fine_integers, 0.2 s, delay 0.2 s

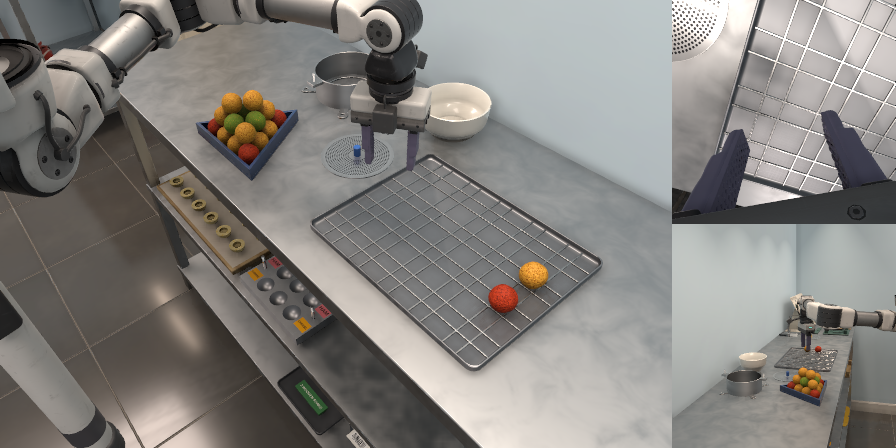R 675 -215 951, 0 1 -100, 41 -91 0, 57. Base. Camera 116 -661 1495, 50 52 -69, 68 -73 -6
67542,-21491,95081,-30657,-6646,-77,5682,0,0,0

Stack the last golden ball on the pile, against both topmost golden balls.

67603,-31864,94112,-30031,-9388,-107,5682,7,-2,0
